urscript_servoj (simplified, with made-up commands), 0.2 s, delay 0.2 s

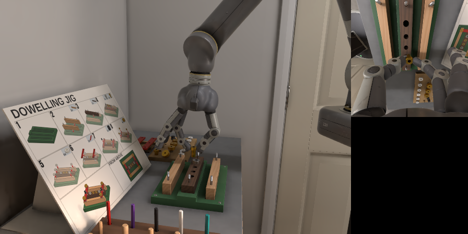R joints -11 25 -28 118 6 44 -15, 525 -114 973, 5 -2 -100, 90 -42 6, 13, tips 0 -20 176, 30 96 176, 0 17 178, -30 95 176. Torso joints 798. Base. Camera 743 673 1243, -20 -95 -23, -98 20 2
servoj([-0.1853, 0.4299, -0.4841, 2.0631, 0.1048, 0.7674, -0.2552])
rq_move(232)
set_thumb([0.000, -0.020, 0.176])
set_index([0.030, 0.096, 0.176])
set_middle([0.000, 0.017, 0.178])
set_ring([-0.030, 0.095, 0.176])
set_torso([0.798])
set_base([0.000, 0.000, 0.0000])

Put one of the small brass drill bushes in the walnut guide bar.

servoj([-0.1997, 0.4337, -0.4648, 2.0775, 0.1171, 0.7464, -0.2490])
rq_move(255)
set_thumb([0.000, -0.011, 0.173])
set_middle([0.000, 0.002, 0.172])
set_ring([-0.030, 0.096, 0.176])
set_base([0.000, 0.000, -0.0005])
